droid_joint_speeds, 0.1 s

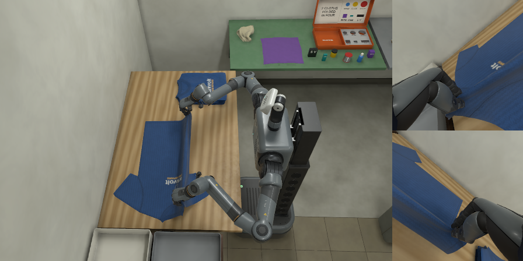R joints 12 71 -11 131 50 -77 46, 532 -294 135, 1 0 -100, 100 1 1, 0, tips 16 36 124, 24 50 125, 6 50 125, -13 47 121. L joints 15 80 -16 132 54 -71 52, 529 291 134, -1 0 -100, -100 0 1, 1, tips 17 -34 125, 24 -50 125, 6 -52 126, -13 -48 121. Torso joints 578. Base. Camera 347 994 1758, 6 -58 -81, -100 -3 -5

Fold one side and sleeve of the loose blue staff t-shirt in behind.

[0.48, -0.04, -0.15, -0.25, 0.18, -0.16, -0.08, 1.00, 0.000, 0.000, 0.000, 0.000, 0.000, 0.000, 0.000, 0.000, 0.000, 0.000, 0.000, 0.000, 0.50, -0.12, -0.15, -0.27, 0.20, -0.21, -0.15, 1.00, 0.000, 0.000, 0.000, 0.000, 0.000, 0.000, 0.000, 0.000, 0.000, 0.000, 0.000, 0.000, 0.000, 0.000, 0.000, 0.00]
